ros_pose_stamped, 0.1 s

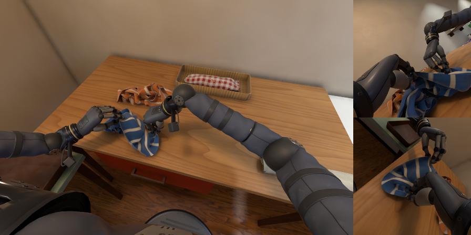R 426 188 890, 0 1 -100, -14 99 1, 0, tips 15 40 125, 22 52 126, 4 50 125, -12 48 122, -27 49 109. L 410 323 942, 65 -53 -55, -43 35 -84, 0, tips 16 -46 122, 20 -59 126, 4 -56 125, -12 -52 122, -28 -53 109. Base. Head 15 52. Camera 123 19 1409, 60 16 -79, 26 -97 0
right_pose: {position: {x: 0.4256, y: 0.1876, z: 0.8896}, orientation: {x: -0.070, y: 0.998, z: 0.003, w: 0.000}}
right_gripper: {position: 0.0000}
right_thumb: {thumb_x: 0.0150, thumb_y: 0.0402, thumb_z: 0.1249}
right_index: {index_x: 0.0217, index_y: 0.0524, index_z: 0.1262}
right_middle: {middle_x: 0.0036, middle_y: 0.0503, middle_z: 0.1253}
right_ring: {ring_x: -0.0124, ring_y: 0.0475, ring_z: 0.1220}
right_little: {little_x: -0.0271, little_y: 0.0494, little_z: 0.1092}
left_pose: {position: {x: 0.4099, y: 0.3234, z: 0.9417}, orientation: {x: -0.377, y: 0.796, z: -0.429, w: 0.203}}
left_gripper: {position: 0.0000}
left_thumb: {thumb_x: 0.0160, thumb_y: -0.0459, thumb_z: 0.1216}
left_index: {index_x: 0.0204, index_y: -0.0586, index_z: 0.1257}
left_middle: {middle_x: 0.0037, middle_y: -0.0555, middle_z: 0.1245}
left_ring: {ring_x: -0.0123, ring_y: -0.0517, ring_z: 0.1219}
left_little: {little_x: -0.0276, little_y: -0.0532, little_z: 0.1095}
base: {forward: 0.0000, left: 0.0000, turn_left: 0.000}
head: {pan: 0.261, tilt: 0.907}

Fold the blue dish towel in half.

right_pose: {position: {x: 0.4249, y: 0.1793, z: 0.9154}, orientation: {x: -0.036, y: 0.999, z: 0.003, w: 0.001}}
right_thumb: {thumb_x: 0.0186, thumb_y: 0.0712, thumb_z: 0.1097}
right_index: {index_x: 0.0189, index_y: 0.0342, index_z: 0.1176}
right_middle: {middle_x: 0.0049, middle_y: 0.0421, middle_z: 0.1210}
right_little: {little_x: -0.0280, little_y: 0.0497, little_z: 0.1090}
left_pose: {position: {x: 0.4120, y: 0.3234, z: 0.9680}, orientation: {x: -0.385, y: 0.801, z: -0.415, w: 0.195}}
left_thumb: {thumb_x: 0.0182, thumb_y: -0.0658, thumb_z: 0.1116}
left_index: {index_x: 0.0198, index_y: -0.0426, index_z: 0.1195}
left_middle: {middle_x: 0.0043, middle_y: -0.0496, middle_z: 0.1217}
left_ring: {ring_x: -0.0123, ring_y: -0.0516, ring_z: 0.1219}
left_little: {little_x: -0.0276, little_y: -0.0531, little_z: 0.1095}
